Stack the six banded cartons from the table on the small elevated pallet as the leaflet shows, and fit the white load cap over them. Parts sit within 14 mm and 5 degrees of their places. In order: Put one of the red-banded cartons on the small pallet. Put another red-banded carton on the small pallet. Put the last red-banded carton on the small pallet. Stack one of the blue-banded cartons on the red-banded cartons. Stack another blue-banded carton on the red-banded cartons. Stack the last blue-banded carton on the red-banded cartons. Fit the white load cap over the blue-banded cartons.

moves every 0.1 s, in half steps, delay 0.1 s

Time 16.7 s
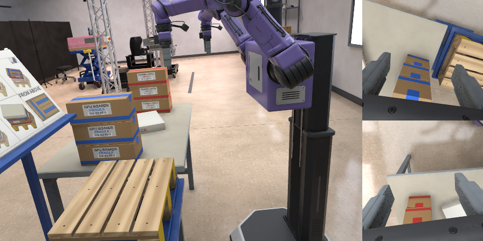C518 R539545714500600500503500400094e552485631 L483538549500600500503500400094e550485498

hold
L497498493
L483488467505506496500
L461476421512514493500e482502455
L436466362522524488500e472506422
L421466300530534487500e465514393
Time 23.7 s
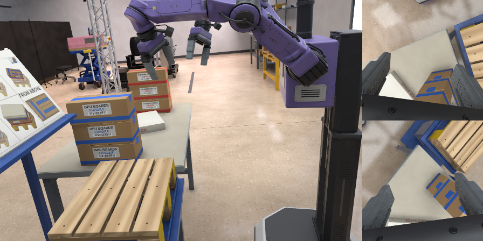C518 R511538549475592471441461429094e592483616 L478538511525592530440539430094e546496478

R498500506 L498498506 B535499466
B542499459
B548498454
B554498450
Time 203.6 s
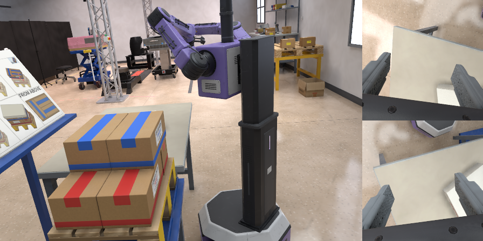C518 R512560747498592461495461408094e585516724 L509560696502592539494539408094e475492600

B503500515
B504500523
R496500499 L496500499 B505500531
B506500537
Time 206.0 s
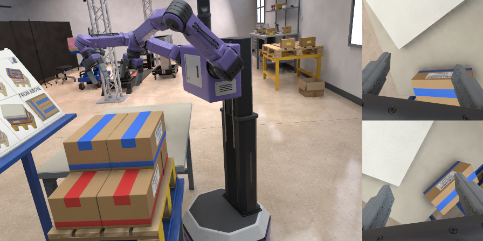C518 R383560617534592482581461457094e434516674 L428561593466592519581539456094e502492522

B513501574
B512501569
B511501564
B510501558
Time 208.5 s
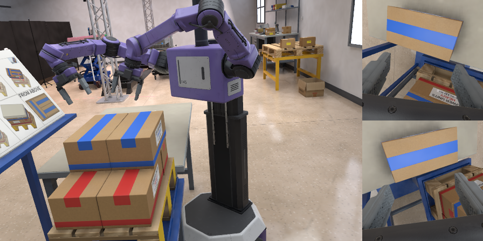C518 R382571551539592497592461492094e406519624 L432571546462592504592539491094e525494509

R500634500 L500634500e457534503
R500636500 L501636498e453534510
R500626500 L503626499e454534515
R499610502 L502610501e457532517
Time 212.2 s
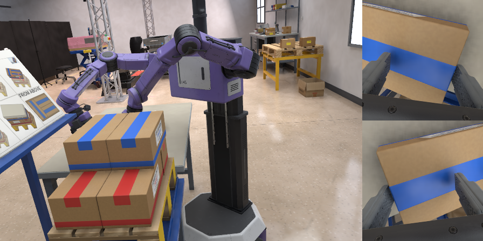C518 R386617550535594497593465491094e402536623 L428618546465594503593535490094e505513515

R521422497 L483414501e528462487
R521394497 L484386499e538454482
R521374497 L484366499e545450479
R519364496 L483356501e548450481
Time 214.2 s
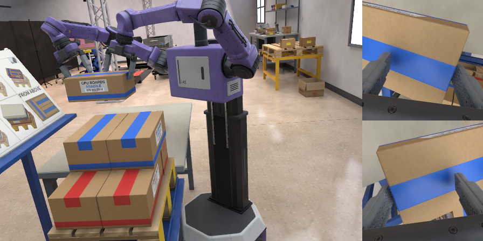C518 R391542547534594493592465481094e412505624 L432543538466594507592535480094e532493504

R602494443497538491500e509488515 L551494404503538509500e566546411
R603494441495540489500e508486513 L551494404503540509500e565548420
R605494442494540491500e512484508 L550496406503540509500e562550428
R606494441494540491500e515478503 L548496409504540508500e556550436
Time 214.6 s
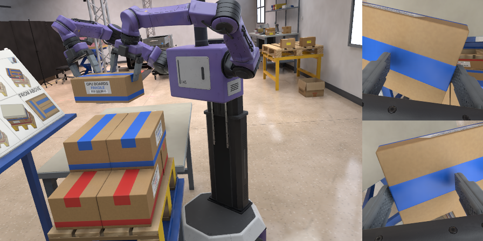C518 R404542539532594486585465461094e414502626 L442542522468594515585535461094e542500491

R609494440494540491500e518476498 L548496409504540508500e551550445
R610494438494540491500 L548496412504540508500e546548452
R611494437494540491500 L547496414504542508500e541546460
R610494436494540491500 L545496417507542507500e536544467
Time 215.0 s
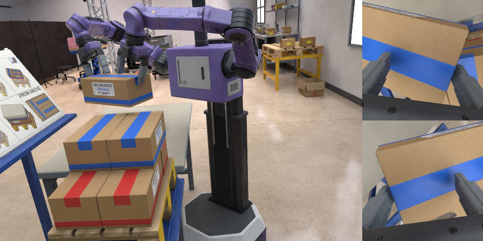C518 R418542531527594479575465443094e418498625 L451542506472594522574535443094e549507483

R611494434494540491500 L544496419507542507500e530540472
R612494432493540493500 L543496420507540507500e523536477
R610494431493540493500 L543496423506540506500e518532481
R611494430493540493500 L542496425506542506500e511528483
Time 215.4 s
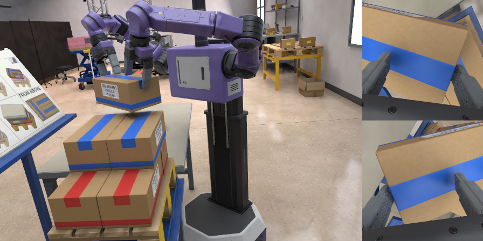C518 R432542522522594473560465428094e425491620 L459542490477593528560536428094e553512479

R611494430493540493500 L543494428506542506500e504524486
R611494427492540494500 L542494429508542506500e499522490
R608494427492540494500 L540496433508542506500e493518493
R600492429491538496500 L535496439508538506500e489514495
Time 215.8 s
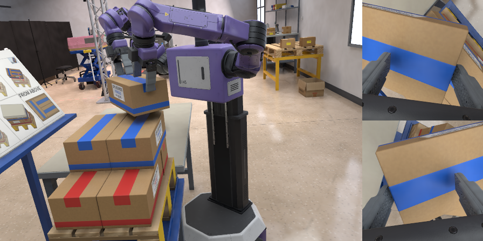C518 R448543512516594469543465417094e435485612 L467542475484593532543536417094e554515478

R589492434491534496500 L530496450507534504500e488514497
R569492447491526496500 L521496468507528504500e487508498
R551494459491518496500 L513496484507520504500
R530492472
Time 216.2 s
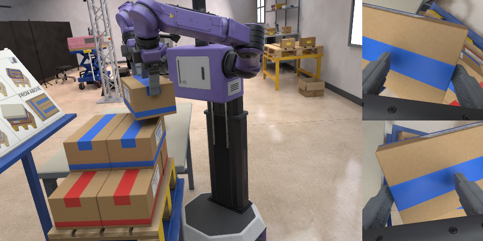C518 R460543504510594467528465410094e445481605 L473542464490593535528536411094e552517478

R518492481491506496500
L495494518508504503500
hold
hold
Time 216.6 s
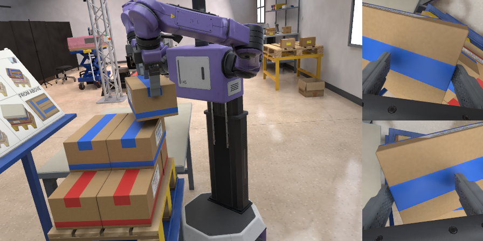C518 R463543503509594466525465410094e447481604 L474542463491593535525536410094e552516478

hold
B498500502
B491500508
B482500517
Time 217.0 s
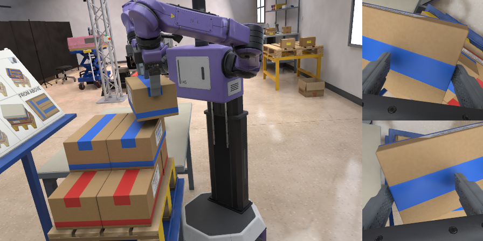C518 R464543503509594467526465410094e448481605 L475543463491593535526536410094e553516479

B472499528
L502490526 B463499537
R515488491 B454498544
L499494523 B447498550
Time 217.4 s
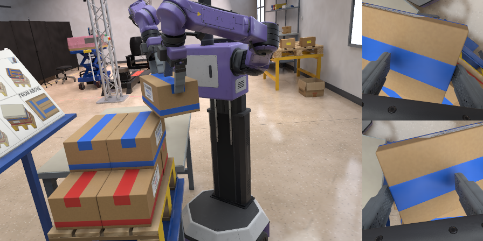C518 R483543508512594468534465413094e457481608 L498543469487593534534536413094e574516493

L495494523 B441497557
R508492491 B436496561
B432496565
B429496566
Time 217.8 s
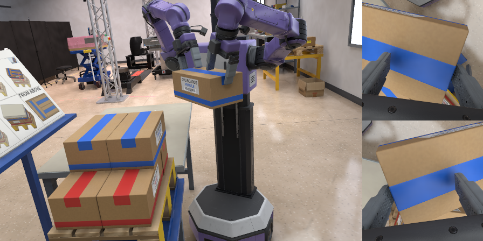C518 R516543522518594470549465420094e473481615 L538543486481593531549536421094e609517523

B428495567
R507492493 L486494522 B428495567
B430496564
B434496560
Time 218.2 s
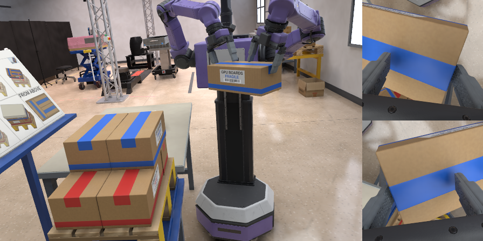C518 R550543545523594474564465431094e488481628 L578543515476593526564536432094e640517564

B438496558
B444497553
L481496511 B451497545
B459498538
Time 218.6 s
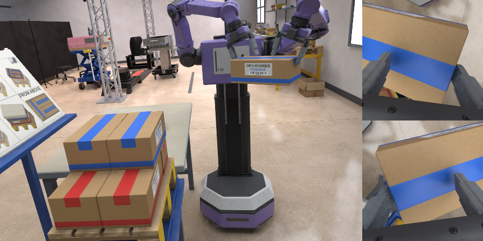C518 R573542568527594478574465443094e499481639 L606542542472593522574536443094e659517600

R508494488 B467498529
L477498506 B476499520
R508494488 L477498506 B486499511
L477498506
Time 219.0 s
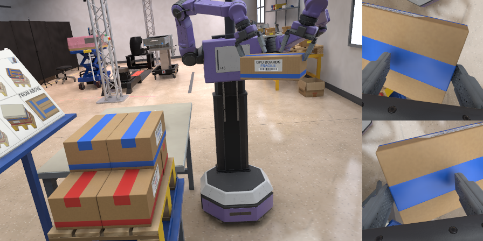C518 R581542579529594480578465448094e503481646 L616542556470593520577536448094e665517617

R506496487
hold
L481496511
hold
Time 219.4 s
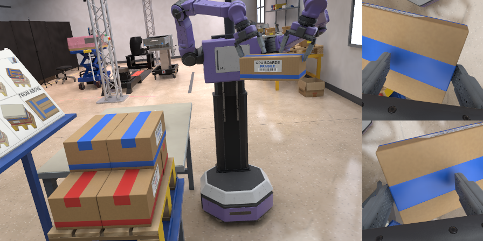C518 R580543578529594480578465447094e503481646 L615543555471593521577536448094e665516617

hold
hold
hold
B500500500
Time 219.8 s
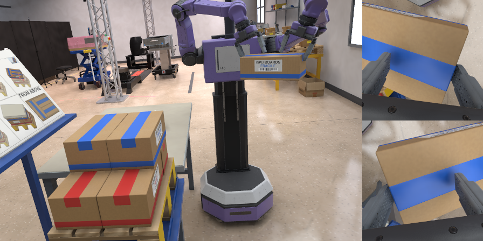C518 R581543579529594480578465448094e503481646 L616542555470593520577536448094e665516617

R513492494
hold
B500500501
B502500503
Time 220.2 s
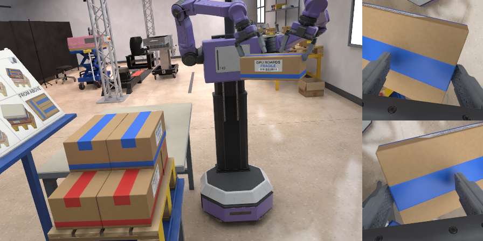C518 R581542579529594480578465448094e503481646 L616542555470593520577536448094e665516617

B503500505
B505500509
B506500512
B508500514
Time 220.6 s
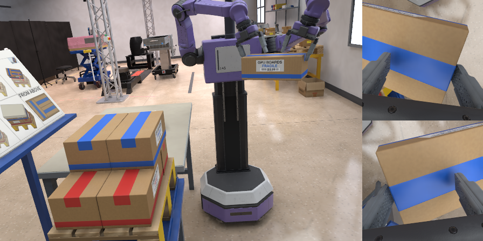C518 R583542577529594481579465449094e504481642 L618542554470593520578536449094e667516617

B508500515
B509500517
B510500518
B511500518
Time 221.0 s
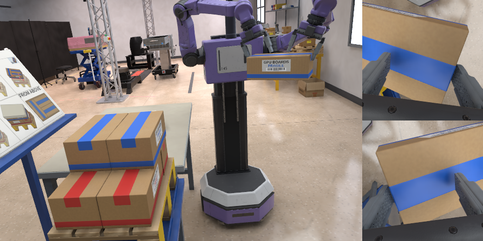C518 R588542574530594482581465453094e506481636 L625542553469593518581536453094e670516618

B510500518
B510500518
B510500517
B509500515
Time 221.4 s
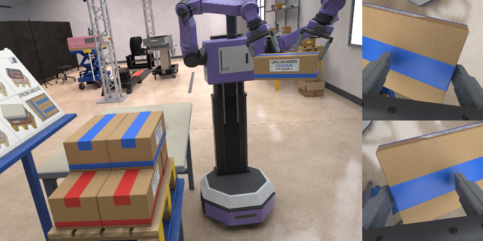C518 R595542571531594484583465457094e509481628 L632542552468593517583536457094e674516619

B508500514
B507500511
B505500509
B504500506
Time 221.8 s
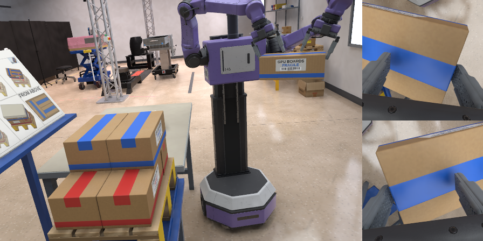C518 R599543569531594485585465460094e512481623 L637543551468593516584536460094e676516620

B502500503
hold
B501500501
B503500503
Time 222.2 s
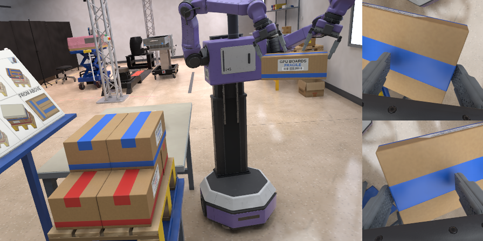C518 R600542568531594485585465461094e512481622 L638542551468593515585536461094e677516620

B504500507
B506500510
B507500513
B508500515
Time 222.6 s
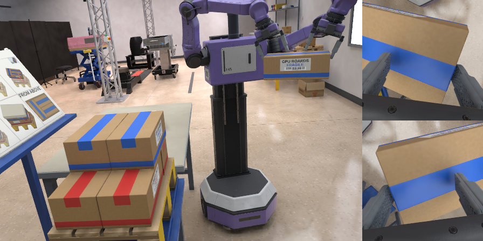C518 R603542567532594486586465463094e514481618 L641542550467593514586536463094e679516620

B509500516
B510500517
B510500518
B510500518
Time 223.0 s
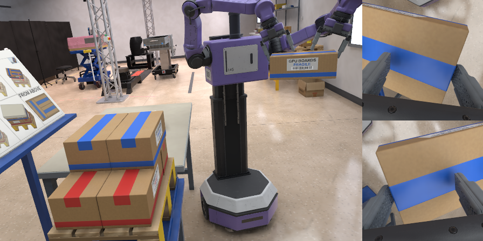C518 R609542565533594487588465467094e518481612 L648542550467593513587536467094e682516622

B510500517
B510500517
B509500516
B508500514
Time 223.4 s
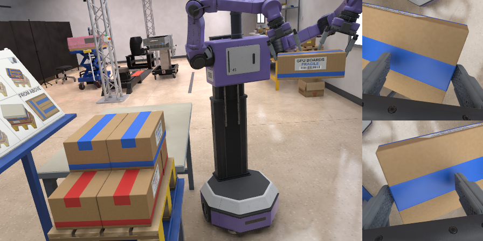C518 R615542563533594489589465471094e522481605 L655542550466593511589536471094e685516623

B507500511
B505500508
B503500506
B502500503
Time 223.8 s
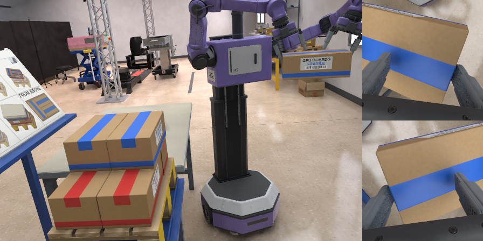C518 R619543562533594490590465474094e524481602 L659543550466593510590536474094e687516624

hold
B502500502
B504500505
B506500509
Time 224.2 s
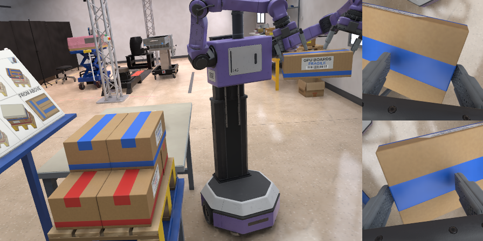C518 R620542561534594490590465475094e525481600 L660542550466593510590536475094e688516624

B507500513
B508500516
B509500517
B510500517
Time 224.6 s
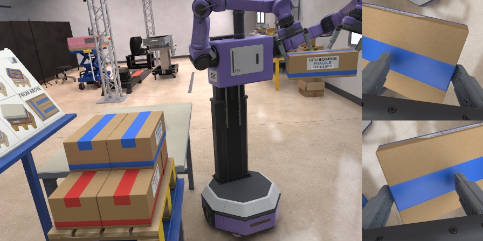C518 R626542560534594492591465478094e529481595 L666542550465593509591536478094e691516626

B510500517
B509500516
B508500513
B506500510
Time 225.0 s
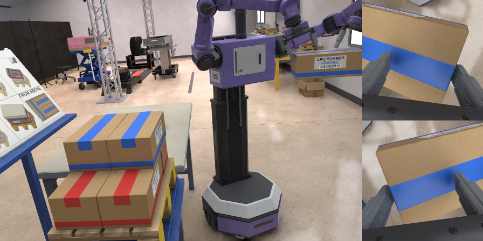C518 R632543559534594493592465482094e534481590 L673543551465593507592536482094e694516627

B504500507
B502500504
hold
hold
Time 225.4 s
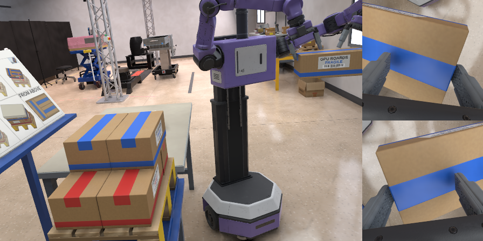C518 R634542559534594494592465484094e535481588 L675542551465593506592536484094e695516628

B500500500
B504500497
B515500488
B531499476
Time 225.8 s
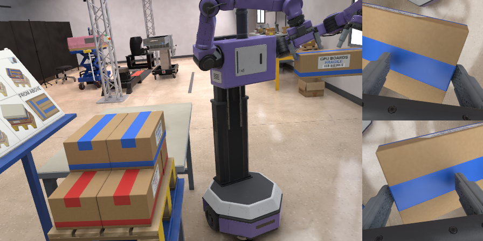C518 R633542557534594493592465483094e535481586 L674542549465593506592536482094e695516624

R513498487 B545499467
L478504486 B554498461
B559498457
L476496503 B560498455
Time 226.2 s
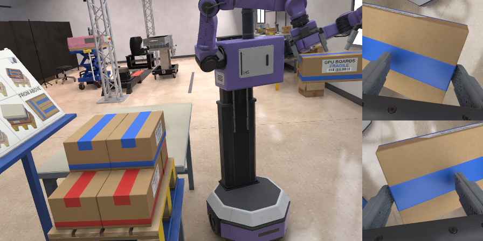C518 R627543529533594489590465472094e533481571 L667543517466593511589536472094e697516591

B556498458
R511490502 B548499463
B536499473
B521500483
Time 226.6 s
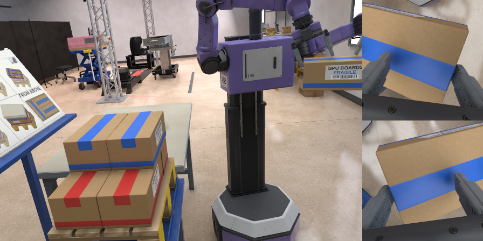C518 R619543505532594486586465463094e531481557 L658543488467593515586536463094e695516559

R516488505 L482490519 B510500491
L483488522 B513500489
R516488505 B526499478
L477500499 B541499467
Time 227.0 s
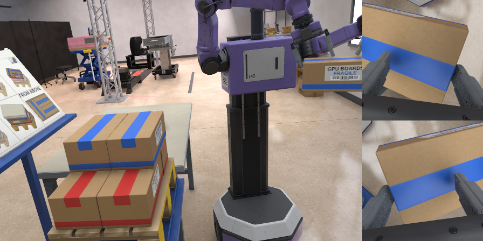C518 R616541500531594483584465460094e529481553 L654541482468593515584536459094e693516548

R508504474499502490500 B552498460
R508502477 B559498455
B561497453
B558498456
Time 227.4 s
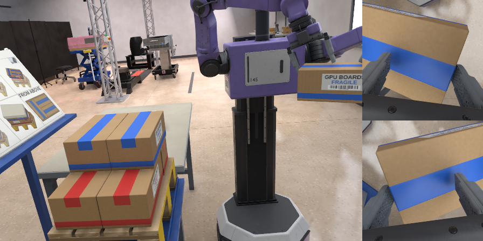C518 R602543470529594481578465449094e523481537 L637543448470593520578536449094e685516511

B550498462
B538499471
B524499481
R516490501 L486490522 B511500492
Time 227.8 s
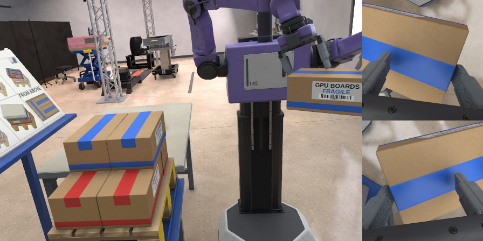C518 R590543453528594479573465442094e517481527 L623543427472593523573536442094e677516486

L488488526 B511500491
B523499481
B538499469
L471506493 B550498462
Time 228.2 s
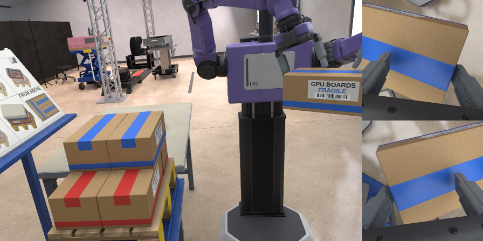C518 R584541448526593476570464439094e514481522 L616541420473594523570535438094e671516473

R502502472 B558498456
B561497453
B558498455
B551498460
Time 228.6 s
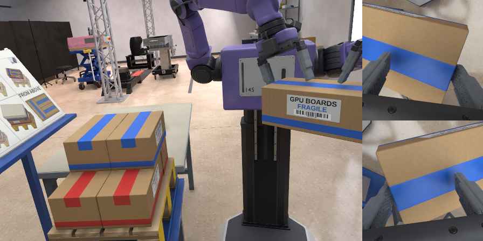C518 R562543422523594474562465429094e504481508 L589543391477593528561536430094e653516439

B541499468
B529499478
L490492522 B514500490
B510500492
